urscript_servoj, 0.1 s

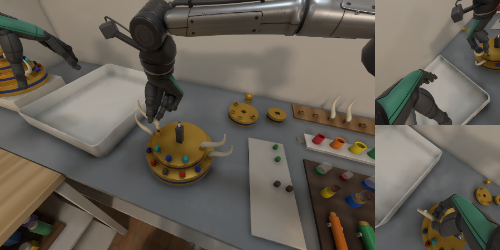R joints 125 15 -102 91 98 -79 102, 506 67 125, -35 30 -89, 82 -37 -44, 6, tips 16 36 124, 23 56 125, 7 57 125, -10 43 56, -22 42 51. L joints 124 71 -89 96 106 -72 -12, 563 303 223, 0 0 -100, -79 61 0, 96, tips 15 12 123, 21 -106 124, 4 -106 125, -13 -107 122, -28 -104 102. Torso joints 147. Base. Head -3 31. Camera 200 -5 405, 70 -4 -72, -5 -100 1
servoj([2.1899, 0.2645, -1.7833, 1.5850, 1.7167, -1.3776, 1.7864]) # right
rq_move(239) # right
set_thumb([0.016, 0.036, 0.124]) # right
set_index([0.023, 0.056, 0.125]) # right
set_middle([0.007, 0.057, 0.125]) # right
set_ring([-0.010, 0.043, 0.056]) # right
set_little([-0.022, 0.042, 0.051]) # right
servoj([2.1627, 1.2468, -1.5616, 1.6755, 1.8466, -1.2500, -0.2034]) # left
rq_move(0) # left
set_thumb([0.015, 0.012, 0.123]) # left
set_index([0.021, -0.106, 0.124]) # left
set_middle([0.004, -0.106, 0.125]) # left
set_ring([-0.013, -0.107, 0.122]) # left
set_little([-0.028, -0.104, 0.102]) # left
set_torso([0.147])
set_base([0.000, 0.000, 0.0000])
set_head([-0.0521, 0.5404])

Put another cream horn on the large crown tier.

servoj([2.1913, 0.2199, -1.7978, 1.5643, 1.6922, -1.3998, 1.7339]) # right
rq_move(255) # right
set_thumb([0.017, 0.054, 0.118]) # right
set_index([0.022, 0.047, 0.121]) # right
set_middle([0.006, 0.048, 0.120]) # right
set_ring([-0.011, 0.043, 0.056]) # right
set_little([-0.021, 0.041, 0.051]) # right
servoj([2.1624, 1.2473, -1.5616, 1.6750, 1.8471, -1.2498, -0.2043]) # left
set_base([0.000, 0.000, -0.0001])
